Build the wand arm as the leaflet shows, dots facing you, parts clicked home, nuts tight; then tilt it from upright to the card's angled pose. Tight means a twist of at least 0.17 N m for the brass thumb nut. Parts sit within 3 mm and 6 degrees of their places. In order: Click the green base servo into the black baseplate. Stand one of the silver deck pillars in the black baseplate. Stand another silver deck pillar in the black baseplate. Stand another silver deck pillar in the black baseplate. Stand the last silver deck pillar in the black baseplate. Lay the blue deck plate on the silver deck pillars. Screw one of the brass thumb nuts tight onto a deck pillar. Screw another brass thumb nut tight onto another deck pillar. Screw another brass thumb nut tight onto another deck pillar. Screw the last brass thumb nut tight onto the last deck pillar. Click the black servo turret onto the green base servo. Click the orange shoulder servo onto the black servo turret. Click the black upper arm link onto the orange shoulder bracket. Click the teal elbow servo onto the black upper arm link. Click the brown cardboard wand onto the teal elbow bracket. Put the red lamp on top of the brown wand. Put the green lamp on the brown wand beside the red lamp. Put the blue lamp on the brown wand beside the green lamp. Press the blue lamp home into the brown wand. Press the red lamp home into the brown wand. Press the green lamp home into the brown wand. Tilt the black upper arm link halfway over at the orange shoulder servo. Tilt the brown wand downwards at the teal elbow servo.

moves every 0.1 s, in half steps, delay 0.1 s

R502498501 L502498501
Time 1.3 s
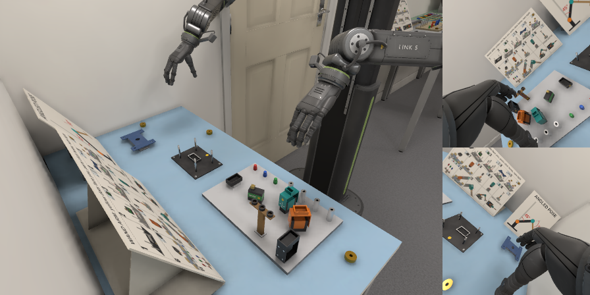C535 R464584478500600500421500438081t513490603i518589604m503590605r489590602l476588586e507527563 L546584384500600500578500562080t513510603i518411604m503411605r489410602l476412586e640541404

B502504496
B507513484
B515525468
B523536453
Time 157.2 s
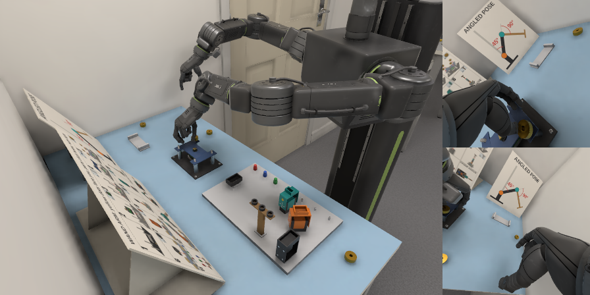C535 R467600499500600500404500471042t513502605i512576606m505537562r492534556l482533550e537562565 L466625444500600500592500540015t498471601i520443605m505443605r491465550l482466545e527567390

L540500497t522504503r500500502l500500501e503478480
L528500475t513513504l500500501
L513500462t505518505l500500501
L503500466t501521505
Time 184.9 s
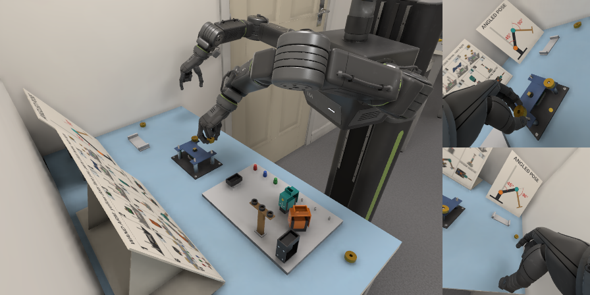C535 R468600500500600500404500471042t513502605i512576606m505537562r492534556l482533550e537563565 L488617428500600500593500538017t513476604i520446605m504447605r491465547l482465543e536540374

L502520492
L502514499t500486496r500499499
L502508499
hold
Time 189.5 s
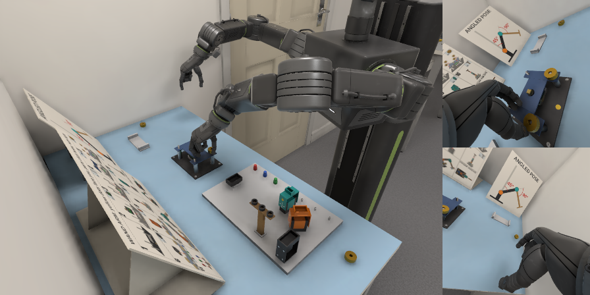C535 R468600500500600500404500471042t513502605i512576606m505537562r492534556l482533550e537564565 L481625423501600500598499519033t506490604i520445605m505444605r492464547l482465543e536549366

L526498534499466502500t510490500
L540498526t514497501e493484533
L545498509500492500500t514506503e503470518
L543500487t509513504e511466499
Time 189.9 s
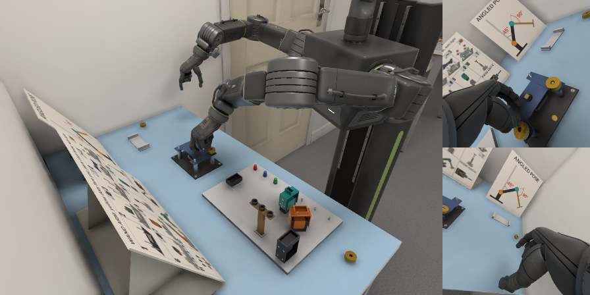C535 R467600500500600500404500471042t513502605i512576606m505537562r492534556l482533550e537564565 L482625428500600500592500539008t508465600i520445605m505444605r492464547l482465543e533549373

L529500469t503520505
L512500458t496521505
L489504457t491520504
L470504467t488512502
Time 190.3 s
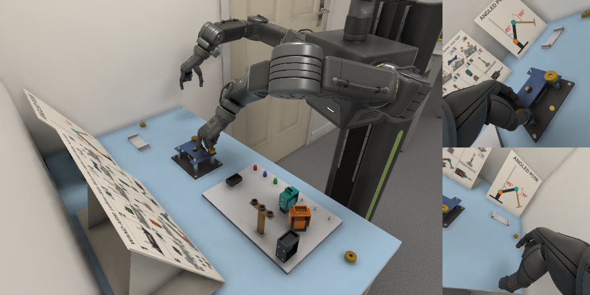C535 R468600500500600500404500471042t513502605i512576606m505537562r492534556l482533550e537564565 L486624426500600500592500540020t527477603i520445605m505444605r492464547l482465543e534545372

L459502491t488501500
L459500513t491492500
L476500533t494485499
L497498541t501479500
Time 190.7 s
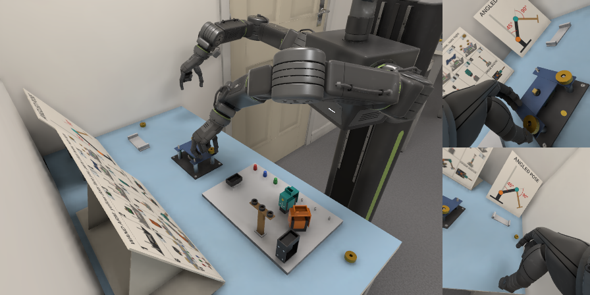C535 R468600499500600500404500471042t513502605i512576606m505537562r492534556l482533550e537564565 L482625423501600500592499540042t507499604i520445605m505444605r492464547l482465543e534546372

L517498536t510475500
L530498525t517474500e498490516
L534498505t521474499
L531498486t521475497
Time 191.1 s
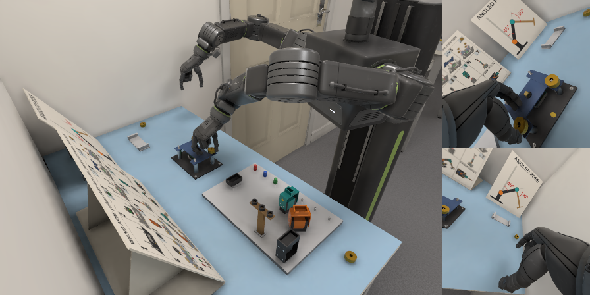C535 R468600499500600500404500471042t513502605i512576606m505537562r492534556l482533550e537564565 L483625428500600500592500540033t498490603i520445605m505444605r492464547l482465543e533547375

L517500467t515478495
L501500459t508481495
L482498460
L465498468t499483495
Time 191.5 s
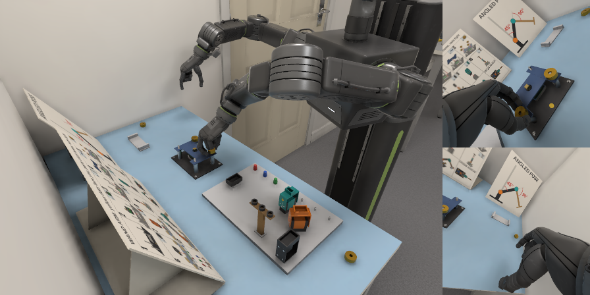C535 R468600500500600500404500471042t513502605i512576606m505537562r492534556l482533550e537563565 L487625426500600500592500540023t522479604i520445605m505444605r492464547l482465543e534545372

L454500485t495479495
L451500503t493474494
L467500520t491467493e486508534
L492500527t488467492e490498535
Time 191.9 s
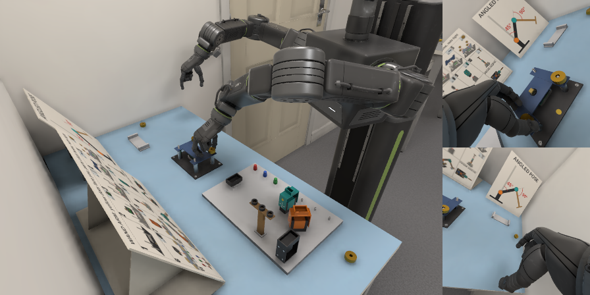C535 R468600500500600500404500471042t513502605i512576606m505537562r492534556l482533550e537563565 L482625424501600501592499540033t528490604i520445605m505444605r492464547l482465543e534547372

L525498530t490497500m500499500r500501502l500501501
L542496522t494513505i500499501r500502503l500501503
L543498502t496517506r500502505l501502503
L536500483t499515504r500500504l500501504
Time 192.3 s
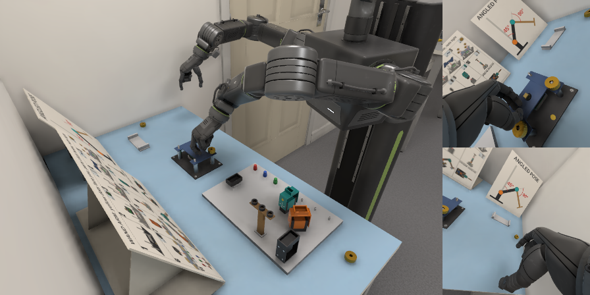C535 R467600500500600500404500471042t513502605i512576606m505537562r492534556l482533550e537564565 L482625428500600500592500540008t514464601i520444605m505443605r492465549l482466544e533546376

L524502465t495518504r500500503
L514502458t490521504l500500502
L506502462t486521504r500500502
Lt482515502r500500501l500500501
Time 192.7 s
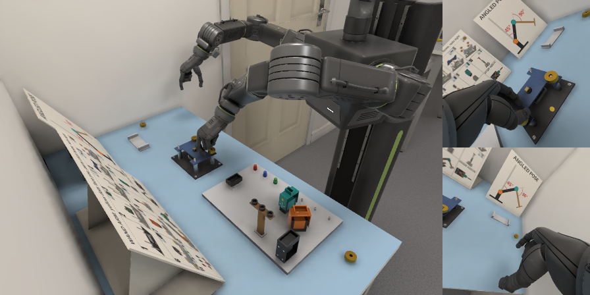C535 R467600500500600500404500471042t513502605i512576606m505537562r492534556l482533550e537564565 L486625426500600501592500540019t527475603i520444606m505443605r492466553l482467548e534545372

Lt485502499
Lt497494499r500501501
Lt503491500l501500501
Lt505491500i500499500
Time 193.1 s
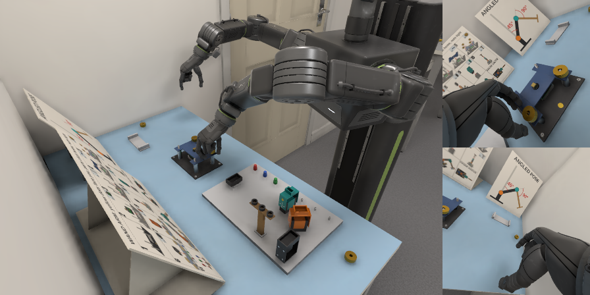C535 R467600499500600500404500471042t513502605i512576606m505537562r492534556l482533550e537564565 L486625422500600500591500540032t507488605i520444606m505443605r492466554l482467549e535545370

Lt504495500r500500501
L499500498
L487500494t502497499
L473500492t502497499
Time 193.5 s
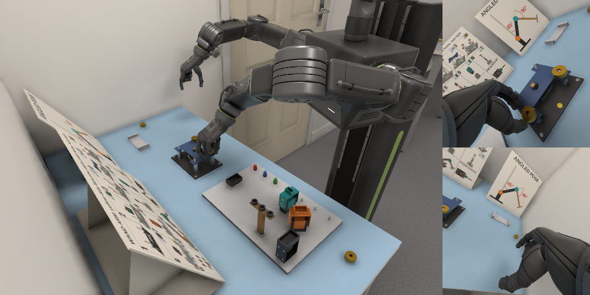C535 R468600500500600500404500471042t513502605i512576606m505537562r492534556l482533550e537564565 L486625422500600500592500540025t511481605i520443606m505443605r492466555l483467550e535545370

L462498502t503496499
L462498518e488506528
L478498533t506494500
L502500544t508496500
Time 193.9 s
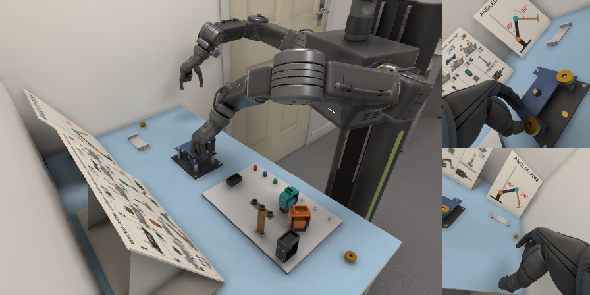C535 R468600499500600500404500471042t513502605i512576606m505537562r492534556l482533550e537564565 L481625422500600500592500540023t508479604i520443606m505443605r492466555l483467550e534547371

L525500538t508500501
L539500523t505504501
L542498497t501505501
L537498479t498504501
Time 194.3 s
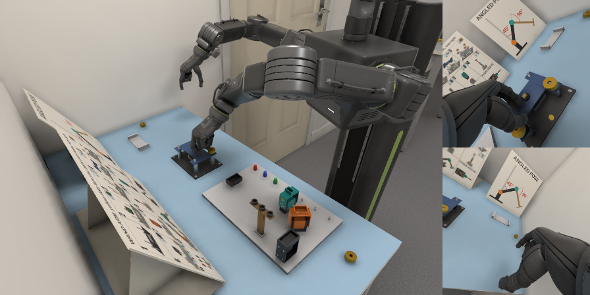C535 R467600500500600500404500471042t513502605i512576606m505537562r492534556l482533550e537564565 L482625429500600500592500540019t517474604i520443606m505443605r492466555l483467550e533546376

L522500467t496503501
L505500460t493503500
L484500460t491500500
L467500470t491496499e502502492
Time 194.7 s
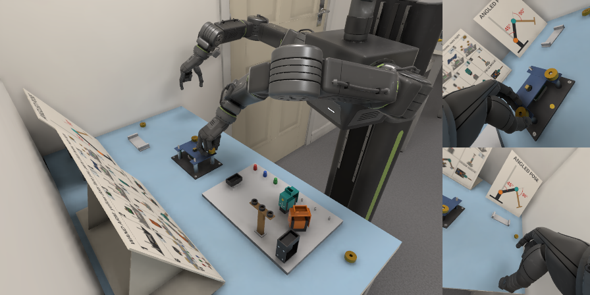C535 R468600500500600500404500471042t513502605i512576606m505537562r492534556l482533550e537564565 L487625425500600500592500540027t518483606i520443606m505443605r492466555l483467550e534545372

L458500493t494492499
L458500515t499491498
L480498534t502493499
L503498542t505496499
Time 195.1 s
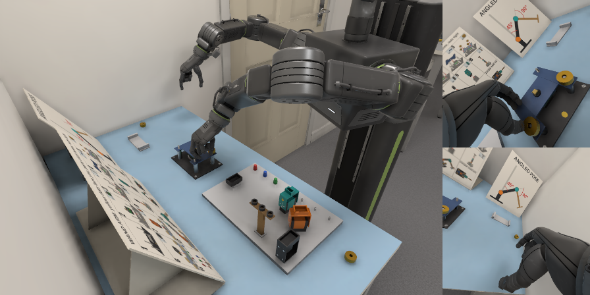C535 R467600499500600500404500471042t513502605i512576606m505537562r492534556l482533550e537564565 L481625422500600500592500540024t506479604i520443606m505443605r492466555l483467550e534546372

L525498536t507500501
L539500523t507505502
L543500502t505510503
L540502482t501513503
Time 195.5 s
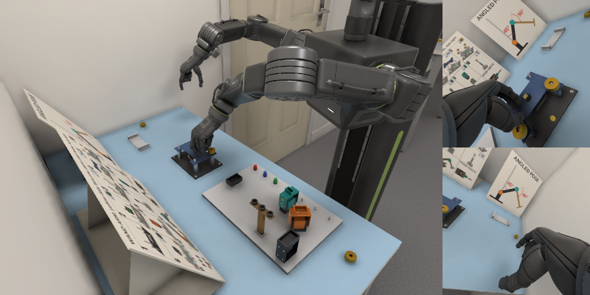C535 R467600500500600500404500471042t513502605i512576606m505537562r492534556l482533550e537564565 L482625428500600500592500540012t514468602i520443606m505443605r492466555l483467550e533547376

L526502466t497514503e511490474
L508502457t494511502
L487500459t492506500
L468498472t493500499
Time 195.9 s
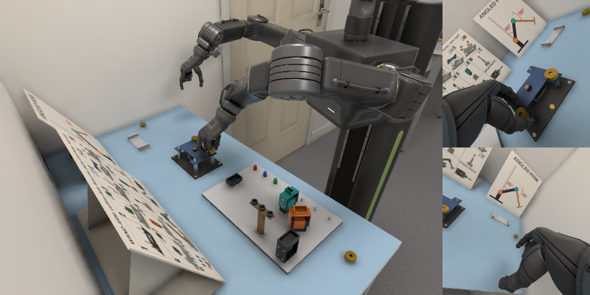C535 R468600500500600500404500471042t513502605i512576606m505537562r492534556l482533550e537563565 L487625425500600500592500540029t518484606i520443606m505443605r492466555l483467550e534545372

L460498495t495496499
L460500516t499492499
L480500534t503490499
L501500542t509489500
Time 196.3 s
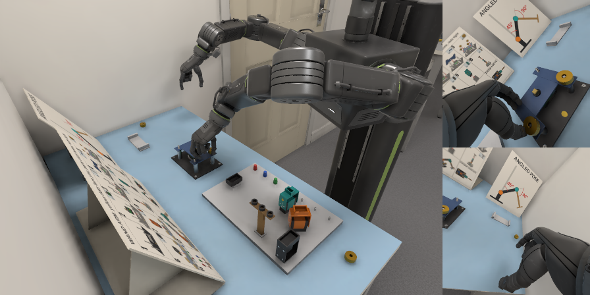C535 R468600499500600500404500471042t513502605i512576606m505537562r492534556l482533550e537563565 L481625422500600500592500540032t503488604i520443606m505443605r492466555l483467550e534546372

L524500540t513493501
L540500528t513500502e498492516
L546500505t510507502
L542500483t505511503
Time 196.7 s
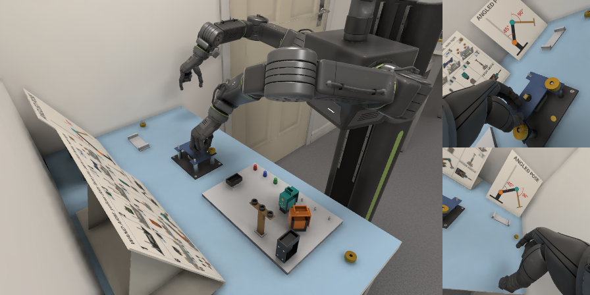C535 R467600500500600500404500471042t513502605i512576606m505537562r492534556l482533550e537564565 L482625428500600500592500540012t514468602i520443606m505443605r492466555l483467550e533547376

L526500466t500512503
L507502458t496510502
L486502461t494507501
L469500471t493501500
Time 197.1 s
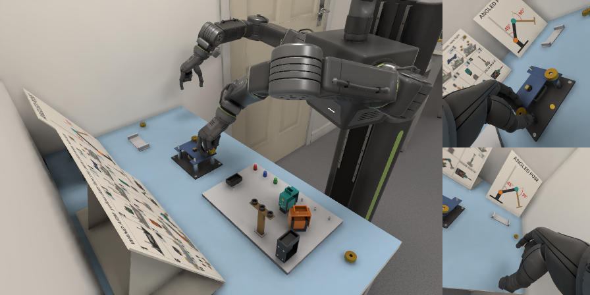C535 R468600500500600500404500471042t513502605i512576606m505537562r492534556l482533550e537563565 L486625425500600500592500540027t523483605i520443606m505443605r492466555l483467550e534545372

L458500493t492494500
L459500511t491486499
L475500528t493478498e486506536
L494500536t498470498e488502536
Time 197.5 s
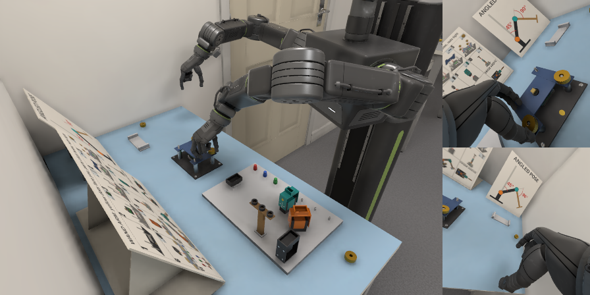C535 R468600500500600500404500471042t513502605i512576606m505537562r492534556l482533550e537563565 L482625423501600500592499540046t511501605i520443606m505443605r492466555l483467550e534547372

L514498531t504465498e494492528
L528498520t510463497
L533498501t514463495
L530498481t512467493
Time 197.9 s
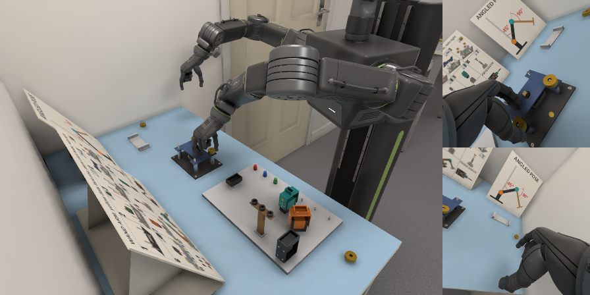C535 R468600500500600500404500471042t513502605i512576606m505537562r492534556l482533550e537563565 L483626428500600500592500540034t504490604i520443606m505443605r492466555l483467550e533546376

L518500466t508473492
L504498457t502478492
L496498463t497480493
L494498471t494481493
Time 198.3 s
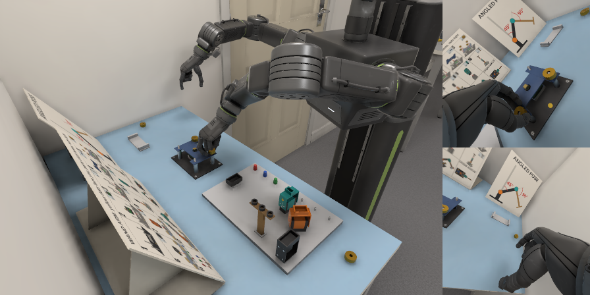C535 R468600500500600500404500471042t513502605i512576606m505537562r492534556l482533550e537563565 L487626426500600500592500540021t524476604i520443606m505443605r492466555l483467550e534545373

Lt490479493
Lt488477493
Lt487475493
Lt489473492
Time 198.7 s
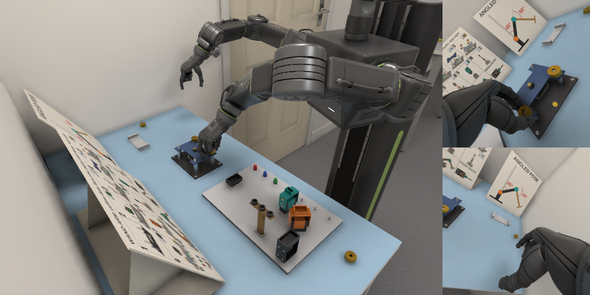C535 R468600500500600500404500471042t513502605i512576606m505537562r492534556l482533550e537563565 L487625424501600500592499540027t521482605i520443606m505443605r492466555l483467550e535545371

Lt496478492
Lt498503501
L510496509t501517506
L521498521t503520507
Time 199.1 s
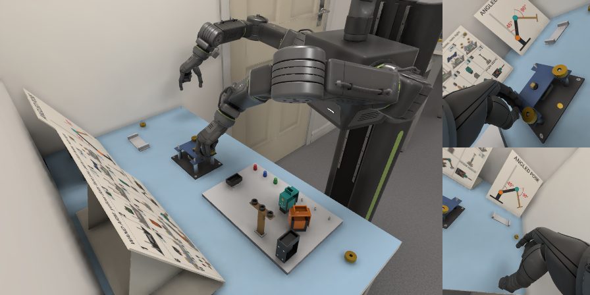C535 R467600500500600500404500471042t513502605i512576606m505537562r492534556l482533550e537564565 L486626422500600500592500540002t509458598i520443606m505443605r492466555l483467550e535545371

L523498527t503515504
L520500531t504516504
L510498524t507514503
L498498508t504506501
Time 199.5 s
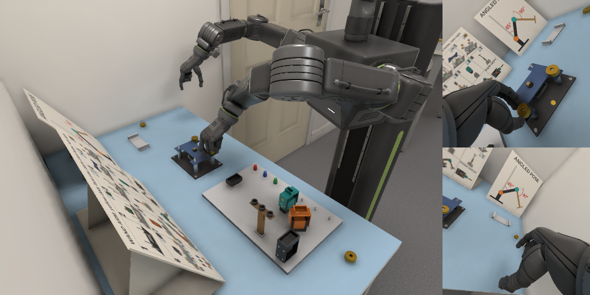C535 R467600499500600500404500471042t513502605i512576606m505537562r492534556l482533550e537564565 L489625426500600500592500540021t511477604i520442606m505443605r492466555l483467550e534545373

L494498498t500499500
Li500502500
Li500501500
hold
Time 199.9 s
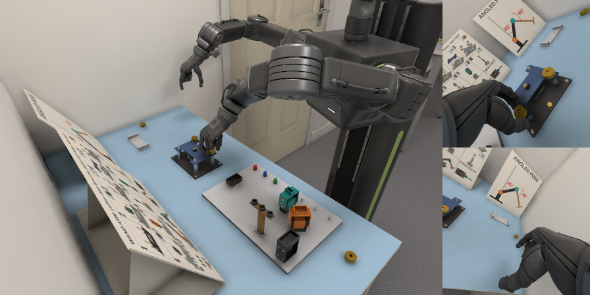C535 R467600500500600500404500471042t513502605i512576606m505537562r492534556l482533550e537564565 L488625427500600500592500540025t513480605i520443606m505443605r492466555l483467550e534545374

L502498499t500499500
hold
Lt500496500i500504500m500503500
Lt500494500i500505500m500505500
Lt500497499i500502499m500501499
Lt501487496i499506498m500505498r500500499l500500499
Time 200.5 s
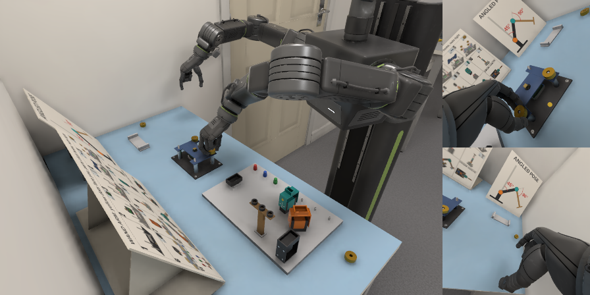C535 R468600500500600500404500471042t513502605i512576606m505537562r492534556l482533550e537564565 L488625427500600500592500540020t513477605i520445606m505445606r492466555l483467550e534545374

L502498499500502500500t502474489i498512495m499511494r500500497l500500498
L504498499500516500500t504464482i497518493m499516492
L504498499500532500500t505460477i497521491m499518491l500500498e509492482
L506498500500544500500t505460476i497522490m500519490r500500498l501500498
L508498500502550501500t504461477m500520490r500500498e513516452
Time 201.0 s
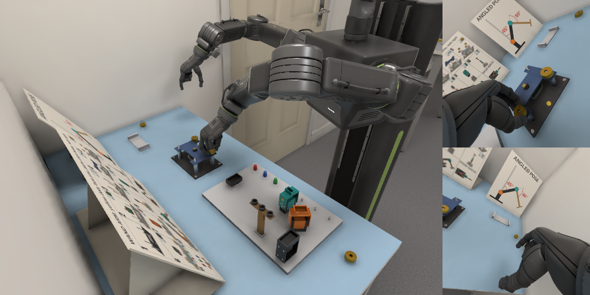C535 R467600500500600500404500471042t513502605i512576606m505537562r492534556l482533550e537564565 L488625427500600500594500534015t514474604i522447605m504446604r492466553l482467548e534545372

L507498498502552501500t503466481i495517493m503518491r500500498l501500498e515522446
L507498496502552501500t500470485m504517492r500500498l500500498
L509498496500554500500t496471485i501521492m499517492r500500498
L509498498500554500500t494474488i497516494m498515493r500500498l500500498
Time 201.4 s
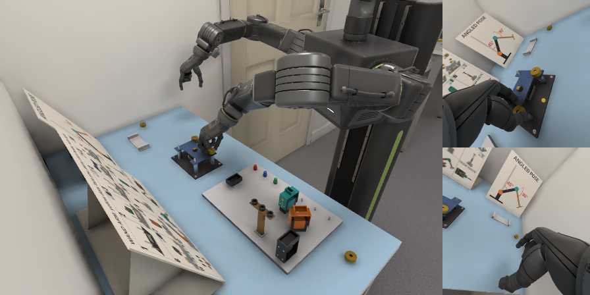C535 R467600500500600500404500471042t513502605i512576606m505537562r492534556l482533550e537563565 L488625427500600501600500507013t519471603i520447605m507445605r492467550l483467545e536547365

L505498495500554500500t493481492i497510496m500514494r500499498l500499499
L507498491502552501500t492486494i500510497m502512495l500499499e519494470
L505498491502552501500t491487495
L505498491500552500500t491488495i499509497r499499499l500499499
